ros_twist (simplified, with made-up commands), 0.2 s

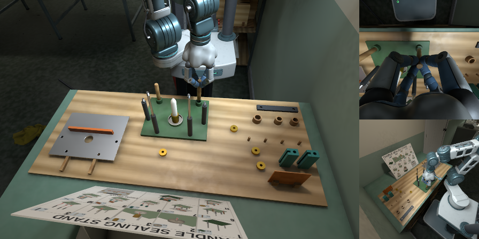R 359 32 995, 0 0 -100, 75 66 0, 9, tips 0 -15 156, 15 0 156, 0 13 157, -13 0 157. Base. Camera 927 31 1500, -61 -9 -78, -7 100 -6

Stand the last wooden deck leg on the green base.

twist: {linear: {x: 0.000, y: 0.000, z: -0.021}, angular: {x: 0.00, y: 0.00, z: 0.00}}
gripper: {position: 0.000}
thumb: {thumb_x: 0.000, thumb_y: 0.000, thumb_z: 0.000}
index: {index_x: 0.000, index_y: 0.000, index_z: 0.000}
middle: {middle_x: 0.000, middle_y: 0.000, middle_z: 0.000}
ring: {ring_x: 0.000, ring_y: 0.000, ring_z: 0.000}
cmd_vel: {linear: {x: 0.000, y: 0.000}, angular: {z: 0.00}}
